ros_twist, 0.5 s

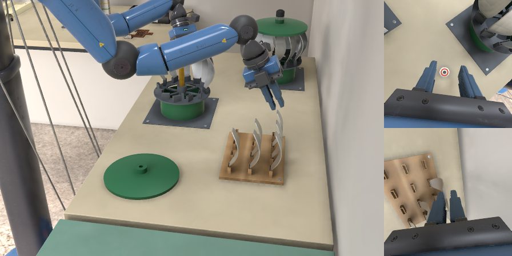R 682 -161 164, 43 -9 -90, 88 -19 44, 13. L 461 325 102, 25 -44 -86, -87 -50 1, 46. Base. Camera 424 -1307 750, 2 87 -50, 100 -3 -1

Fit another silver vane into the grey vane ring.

right_twist: {linear: {x: 0.008, y: -0.001, z: -0.053}, angular: {x: 0.00, y: 0.00, z: 0.00}}
right_gripper: {position: 0.013}
left_twist: {linear: {x: 0.000, y: 0.000, z: 0.000}, angular: {x: 0.00, y: 0.00, z: 0.00}}
left_gripper: {position: 0.046}
cmd_vel: {linear: {x: 0.000, y: 0.000}, angular: {z: 0.000}}
